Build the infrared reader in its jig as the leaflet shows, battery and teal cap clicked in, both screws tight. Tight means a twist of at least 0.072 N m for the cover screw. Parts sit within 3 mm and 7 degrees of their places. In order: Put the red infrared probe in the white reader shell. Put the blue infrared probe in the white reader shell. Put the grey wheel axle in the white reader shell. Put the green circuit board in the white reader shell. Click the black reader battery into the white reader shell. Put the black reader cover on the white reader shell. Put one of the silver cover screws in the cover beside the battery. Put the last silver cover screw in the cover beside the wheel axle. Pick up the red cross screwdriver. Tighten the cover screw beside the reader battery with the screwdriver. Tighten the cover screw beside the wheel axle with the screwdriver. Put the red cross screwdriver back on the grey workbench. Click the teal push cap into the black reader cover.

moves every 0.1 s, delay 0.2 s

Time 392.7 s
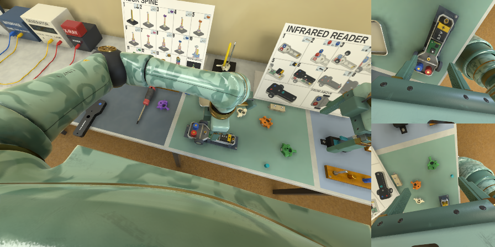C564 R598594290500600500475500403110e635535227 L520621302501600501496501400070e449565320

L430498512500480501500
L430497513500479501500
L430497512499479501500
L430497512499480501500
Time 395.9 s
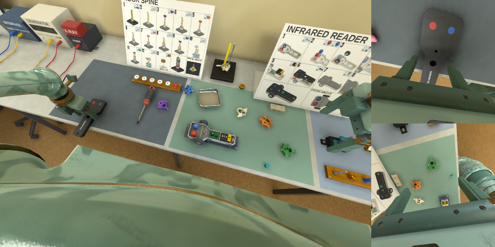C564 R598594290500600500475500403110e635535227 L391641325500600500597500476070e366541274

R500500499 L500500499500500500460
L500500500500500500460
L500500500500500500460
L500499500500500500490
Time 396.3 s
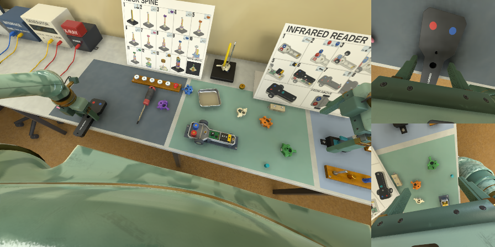C564 R598594290500600500475500403110e635535227 L391642325500600500597500476061e367542274

L500499500500500500490
L500499500501500500490
hold
L500500499500500500500
hold
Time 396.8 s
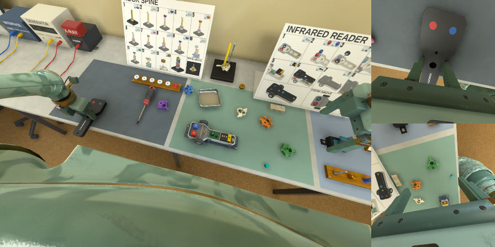C564 R598594290500600500475500403110e635535227 L391642325500600500597500476041e367542274

hold
hold
L500493500
L500487500
L500481500
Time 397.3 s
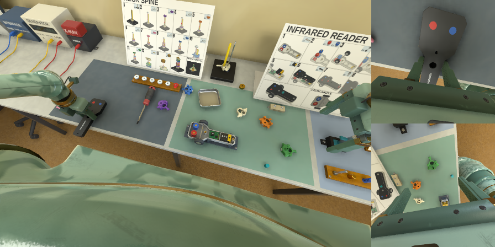C564 R598594290500600500475500403110e635535227 L391643325500600500597500476041e367542274

L500477499500499500500
L502466499500494500500
L506457497500487500500
L526463490499482500500
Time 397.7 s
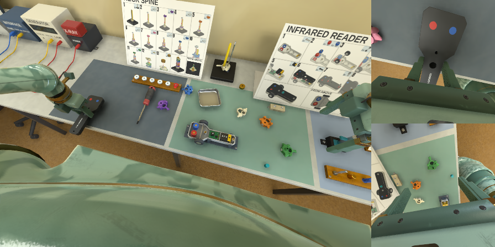C564 R598594290500600500475500403110e635535227 L391635325500600500597500476041e365539271

L547476483499480499500
L560487480499480499500
L563493478499480499500
L565496477500480500500
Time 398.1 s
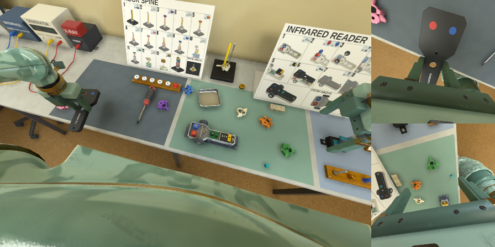C564 R598594290500600500475500403110e635535228 L402621322500600500600500499041e364535268

L564496477500480500500
L564495478500480499500e520523540
L565495477499480499500e528525547
L564495478499481499500
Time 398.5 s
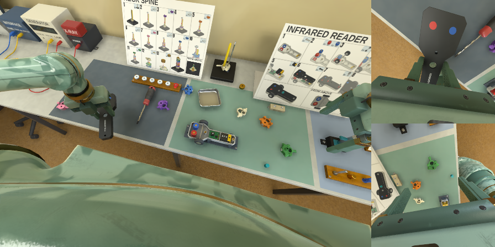C564 R598594290500600500475500403110e635535227 L428619312499600501596501528041e368542277

L564496477499481499500
L564495477500480499500
L564495477500480500500
L564495477500480500500
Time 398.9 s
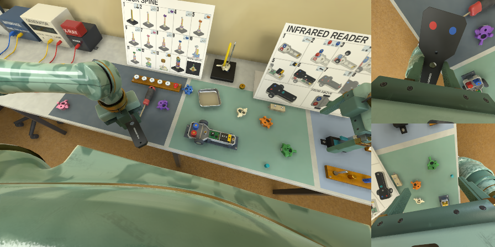C564 R598594290500600500475500403110e635535227 L454616303500600500585500553041e383553298

L564495477500480499500
L564494477499480499500
L563494477499480499500
L564495477500480499500
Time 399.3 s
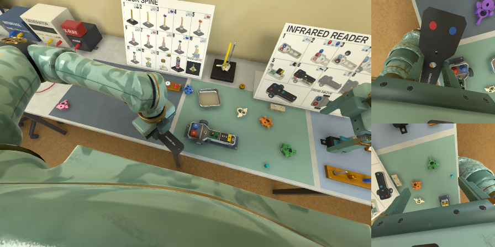C564 R598594290500600500475500403110e635535227 L481615294499600501566500575041e413559317

L562497477500480499500e573497501
L555508480499482499500
L544520484499484498500
L525527491500489498500
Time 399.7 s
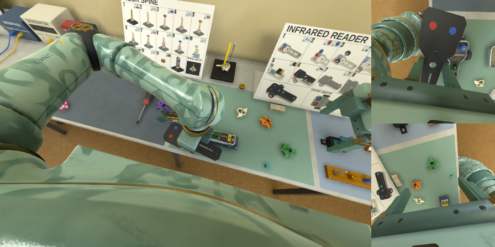C564 R598594290500600500475500403110e635535227 L507613285499600501542500591041e447556323

L508526497500495498500
L500517500500498499500
hold
hold
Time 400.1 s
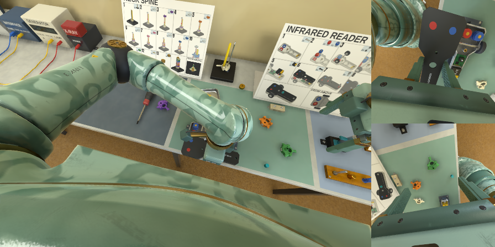C564 R598594290500600500475500403110e635535227 L519623280500600501528500596041e458563319

hold
L504500515
L508501532e491503501
L512502546499499500500
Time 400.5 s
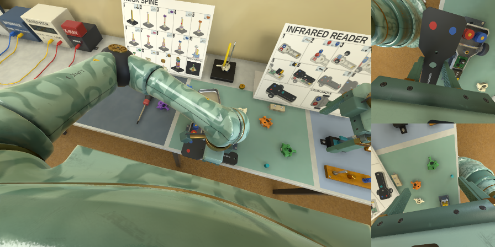C564 R598594290500600500475500403110e635535227 L519624280500600501527499596041e458564318

L512504549
L509509537
L505515521501500499500
L502517508
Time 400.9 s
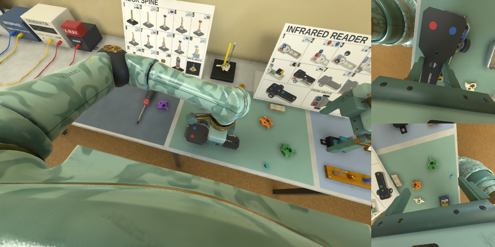C564 R598594290500600500475500403110e635535227 L524626297499600499526501596041e455565319

L500516503
L499515500
L499513499
L500507500
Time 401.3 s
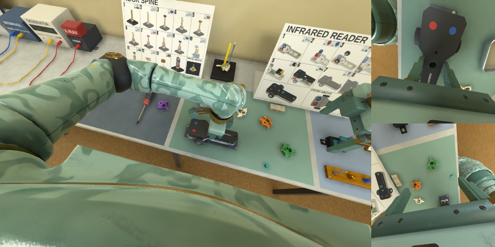C564 R598594290500600500475500403110e635535227 L525632303500600500526500596041e454569317

L499503500
hold
hold
R501507516500489500460 L499502500501500500516
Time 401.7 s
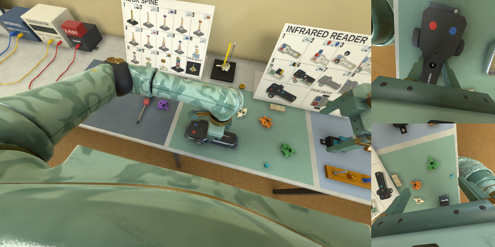C564 R598594290500600500475500403110e635535227 L525635302500600499526501596041e454571316

R501515533500478500460 L499501500
R502522547500469500460 L500494500500500500500
R503525554500463500460 L500485501
R503526558501460500462 L500479500
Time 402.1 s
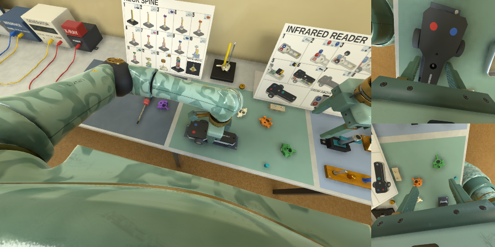C564 R598598299500600500495500400059e634536234 L525636302500600500526500596057e454571316

R503527560501459500500 L498475500
R503528561501459500500 L489469503
R503529559501459500500 L477465508e477479512
R502535549501464500500 L462464514
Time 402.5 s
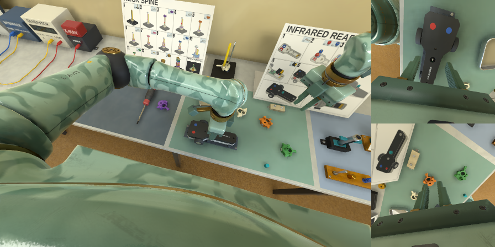C564 R600609323500600499550499413020e626539254 L524626303500600500527500596057e454566318

R502541536501470500500 L449465519
R502539520502480500500 L443466521
R501530507502490499500 L443467521
R501516500502496499500 L444467520
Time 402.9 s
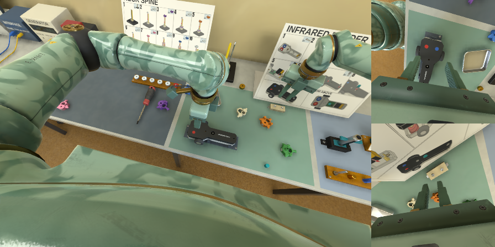C564 R600625341499600498584500446020e612546272 L507612309501600500526500596057e439556323

L445467520e443479488
L451472517
L461478513
R500500500 L477487508
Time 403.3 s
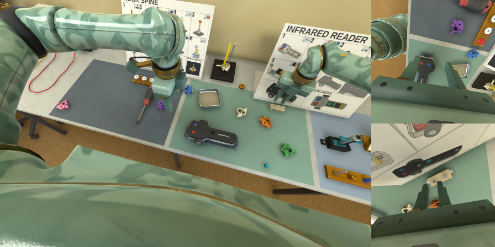C564 R601631342500600500587500451020e609551274 L485598318501600500526500596057e415546321

hold
hold
hold
R500508497 L500499499500500500500
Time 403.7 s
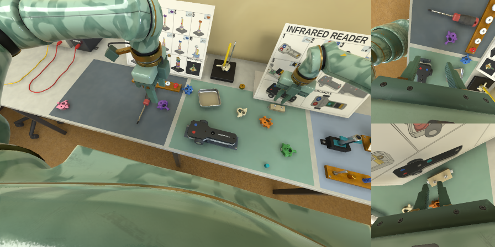C564 R601631342500600500587500451020e609551274 L477594321500600500527500596057e404542317

R501517495499500500500
R501520496 L500500500
R500517499
R500511499
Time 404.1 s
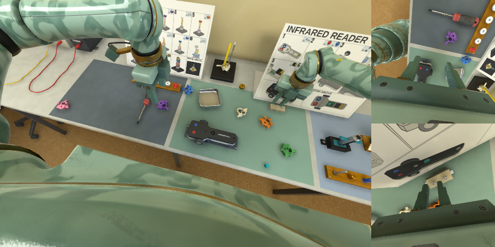C564 R601635341500600499587500451020e608553274 L477594320500600500527500596057e404542317

hold
hold
R500499500500500500480
hold
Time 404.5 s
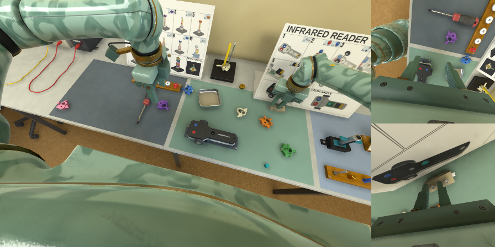C564 R601639341500600499587500451020e607556274 L477594321500600500527500596057e404542317

hold
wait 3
R500495499
R500489499
R500484499
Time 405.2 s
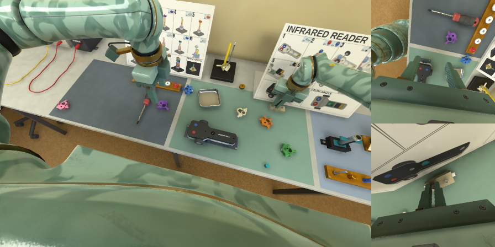C564 R601639341500600499587500451008e607556275 L477594321500600500527500596057e404542317

R500479500500499500500
R499467499500491500500
R494457496500482500500
R478463483500475501500
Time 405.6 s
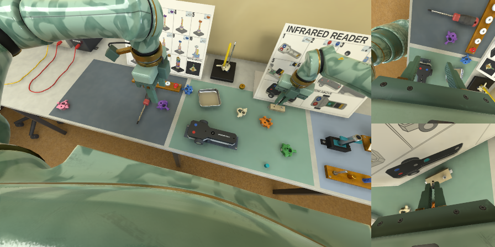C564 R601632341500600500588500453008e609552274 L477594321500600500527500596057e404542317

R460476469499470501500
R449489460499469501500
R446495458499470500500
R445498458499472501500
